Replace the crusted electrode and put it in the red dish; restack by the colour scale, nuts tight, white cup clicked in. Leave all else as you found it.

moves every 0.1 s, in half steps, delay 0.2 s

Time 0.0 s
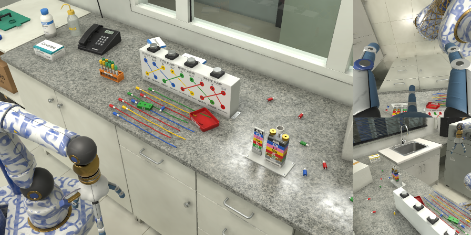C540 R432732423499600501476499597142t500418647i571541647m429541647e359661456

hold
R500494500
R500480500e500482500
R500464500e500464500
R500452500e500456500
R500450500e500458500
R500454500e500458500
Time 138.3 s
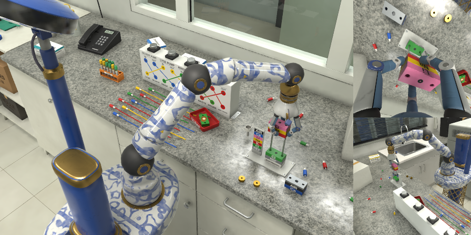C540 R587740513500600500423500564036t500475645i523513646m477514646e508667496

R500498500
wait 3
R500502497
R503506494500502503500
R503508494502502504500
R503508497t500513495i479492490m522491490
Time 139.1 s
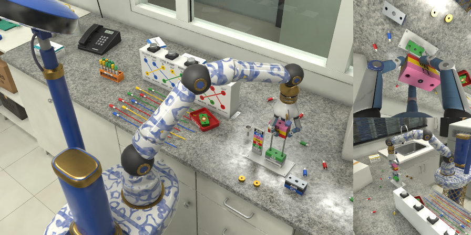C540 R588741513499600500424500565036t500475645i523513646m477514646e509668496

R501506499
R500506500
R500506500
R500504500
R500504500
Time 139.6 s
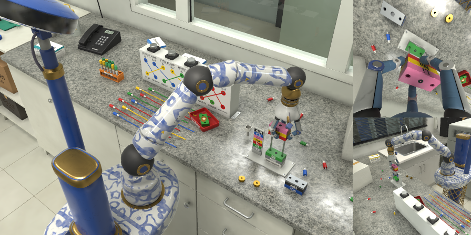C540 R588743512498600501424498565036t500475645i523514646m477514646e510668496

R500504500
R500506500
R499508499
R499510499
R500506500
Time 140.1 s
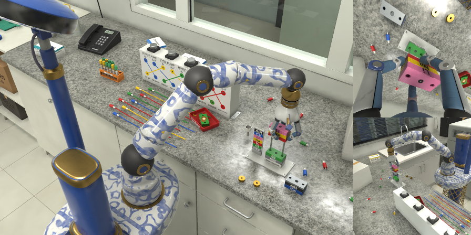C540 R588745512498600501424498565036t500475645i523514646m477514646e510669496

hold
Ri478492490m523491490
hold
hold
R500502500
R500508500
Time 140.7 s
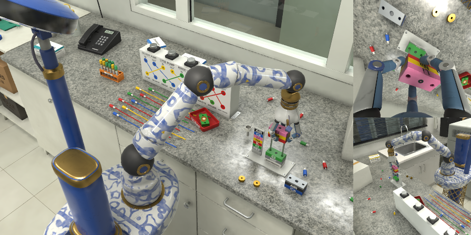C540 R588746512498600501424498565036t500476645i523514646m477515646e510669496

R500514500
R500518500
R499520499
R499520499
R499518501
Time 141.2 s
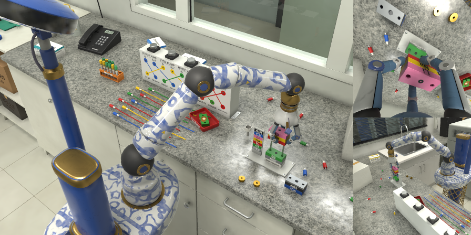C540 R588750512498600501424498565036t500476645i523514646m477515646e511670497

R500518500
R500522500t500511496m524491489
R500528500
R500536500
R500542500
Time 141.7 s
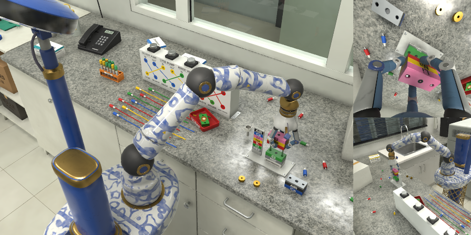C540 R588757512498600501424498565036t500476645i523514646m477515646e512671497

R500542500
R500534500
R499524499
R500516500
R499508501
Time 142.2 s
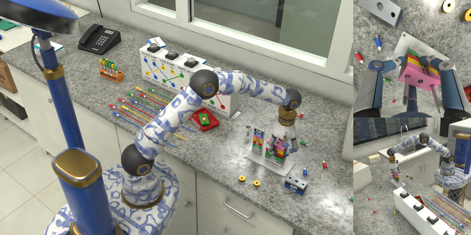C540 R588767512498600501424498565036t500476645i523514646m477515646e515674498

Ri479493490m523492489
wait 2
R500502500t500508497i484494494m516494493
Rt500502500i495498499m505498499
R500500500t500499500i501500500m499500500
R500498500t500499500i501501500m499500500
R500490500t500498500i501501500m499501500
R500476500t500498500i501501500m499501500
R500454500t500493500i505503500m495503500
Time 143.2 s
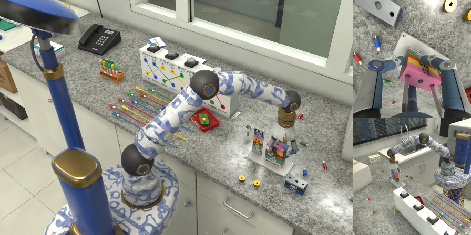C540 R588767512498600501424498565041t500474646i525515646m475516646e515674498

R500434500t500489500i509505500m492504500e484484499
R499414499i507504500e482482499
R499404499t500494500
R501418496
R505442486i501500500
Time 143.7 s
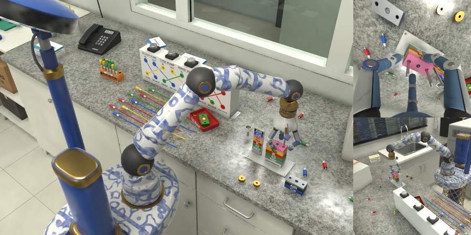C540 R588750512499600501424498565059t500463646i533520647m467520647e510669497

R514470467
R523494445
R531524422
R536548411499500499500
R536572408
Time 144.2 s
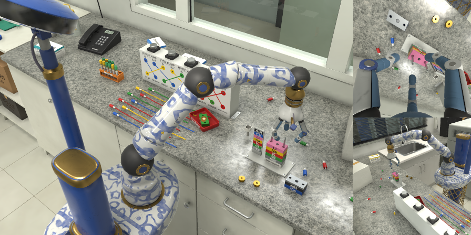C540 R592741504498600501424498565062t500461646i534520646m466520647e513670492

R535586415499498499500
R527588435
R518584457500500497500
R509562478
R501540490
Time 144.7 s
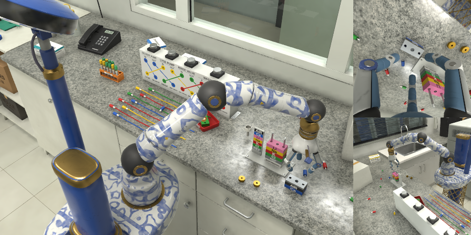C540 R600761483499600500423499564062t500461646i534520646m466520647e523678485

R500518497
R500506500499500499500
hold
hold
hold
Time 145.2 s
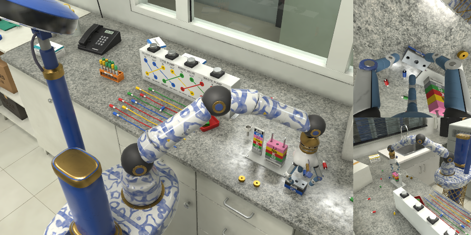C540 R601769481500600500423500564062t500461646i534520646m466520647e524680484

R500506500
R500516500500498500500
R500530500
R500542500
R501544501e510516509
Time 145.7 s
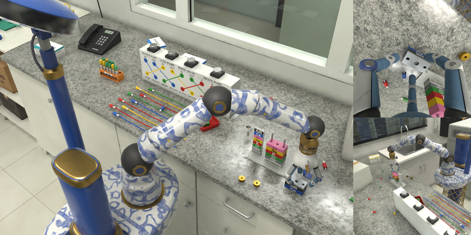C540 R601772481500600500423500564062t500461646i534520646m466520647e525681484

R499540501
R499530501
R500520500
R501510499
hold
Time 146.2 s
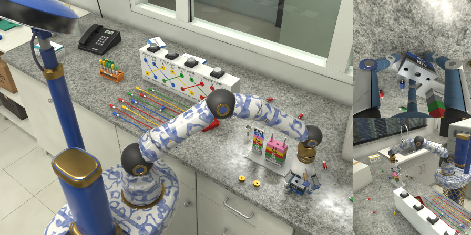C540 R601782481500600500423500564062t500461646i534520646m466520647e527684486

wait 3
Rt500502500i498499500m502498500
Rt500504500i496497500m504497500
hold
Rt500504500i496497500m504498500
Rt500504500i496498500m504498500
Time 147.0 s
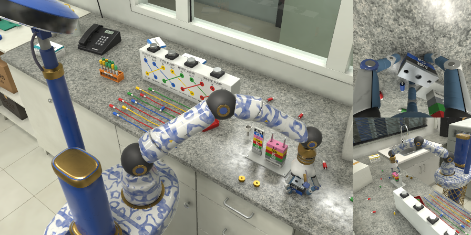C540 R601782481500600500423500564055t500464646i531518646m469518646e527685486

Ri496498500m504498500
Rt500504500i496498500m504498500
Rt500504501i496498500m504498500
Ri496498500m504498500
Rt500504500i496498500m500499500
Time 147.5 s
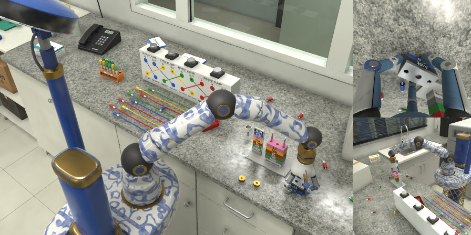C540 R601782481500600500423500564043t500470646i525515646m474515647e527685486

Rt500503499i496498499m504497499
Rt500509496i488493495m512493495
Rt500511495i485492493m516491493
Rm515492494
Rt500511496i484491493m516492493
R499492501t500513496i483490492m518491492
R499486501t500514494i481489490m520490490
